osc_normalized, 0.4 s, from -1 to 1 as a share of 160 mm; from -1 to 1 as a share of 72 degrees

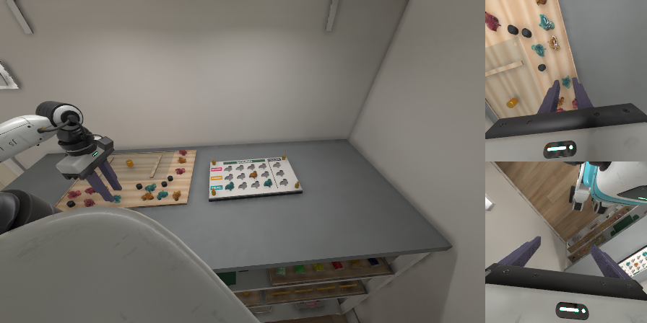R 292 -231 383, 0 0 -100, 0 100 0, 128. L 135 624 46, 1 -1 -100, -77 -64 0, 33. Base. Head 43 39. Camera 133 58 486, 57 53 -63, 68 -73 0

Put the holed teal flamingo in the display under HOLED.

[0.000, 0.000, 0.000, 0.000, 0.000, 0.000, -1.00, -0.015, 0.014, -0.029, 0.000, 0.000, 0.000, 0.48, 0.000, 0.000, 0.000, 0.000, 0.000]
